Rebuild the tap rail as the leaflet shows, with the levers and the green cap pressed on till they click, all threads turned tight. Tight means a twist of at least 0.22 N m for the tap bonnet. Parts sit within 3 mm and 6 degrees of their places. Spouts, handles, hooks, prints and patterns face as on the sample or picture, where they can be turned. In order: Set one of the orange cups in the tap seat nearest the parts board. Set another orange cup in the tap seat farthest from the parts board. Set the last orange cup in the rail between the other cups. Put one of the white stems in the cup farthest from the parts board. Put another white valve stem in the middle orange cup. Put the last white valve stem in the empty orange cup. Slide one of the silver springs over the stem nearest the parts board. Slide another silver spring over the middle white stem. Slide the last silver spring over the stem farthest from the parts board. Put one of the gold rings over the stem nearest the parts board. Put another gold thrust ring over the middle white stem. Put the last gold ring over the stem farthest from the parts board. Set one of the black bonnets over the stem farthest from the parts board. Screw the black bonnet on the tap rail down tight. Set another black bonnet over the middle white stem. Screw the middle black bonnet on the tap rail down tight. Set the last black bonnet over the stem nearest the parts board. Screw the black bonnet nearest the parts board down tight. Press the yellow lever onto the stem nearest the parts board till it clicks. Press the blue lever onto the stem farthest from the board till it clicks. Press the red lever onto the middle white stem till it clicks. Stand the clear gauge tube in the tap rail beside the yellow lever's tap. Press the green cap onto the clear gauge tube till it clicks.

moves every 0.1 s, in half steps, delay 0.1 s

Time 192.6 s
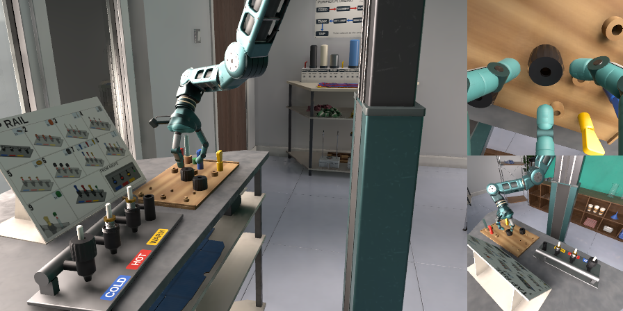C517 R461592546500600500540500592054t500465653i530517652m469518652e506515512

hold
hold
hold
hold
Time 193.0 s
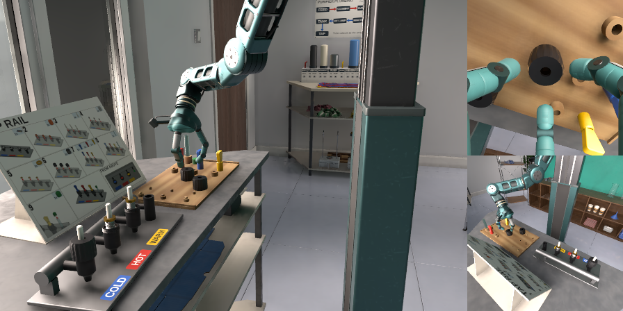C517 R460592546500600500539500592054t500465653i530517652m469518652e506514513

R500510500
R501524502
R499532503
R498534501
